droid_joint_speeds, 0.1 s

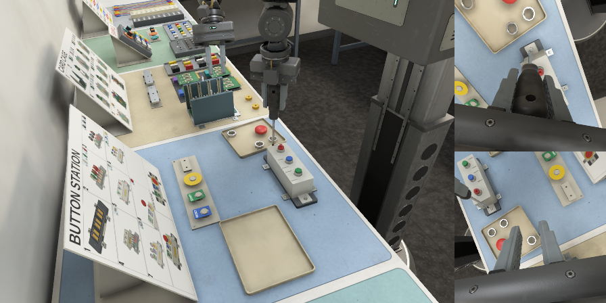R joints 91 59 -97 133 -51 -5 91, 432 -206 237, 19 52 -83, 94 -34 0, 24. L joints 108 -13 -116 115 -55 4 -100, 343 -45 184, 0 -2 -100, -70 71 -1, 33. Torso joints 859. Base. Camera 717 589 617, -27 -73 -62, -91 40 -8

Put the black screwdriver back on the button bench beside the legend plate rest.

[-0.08, -0.44, 0.03, -0.09, 0.00, -0.23, 0.26, 0.78, -0.26, 1.15, 0.05, -0.01, 0.53, 0.04, -0.57, 1.00, -0.001, 0.000, 0.000, 0.00]
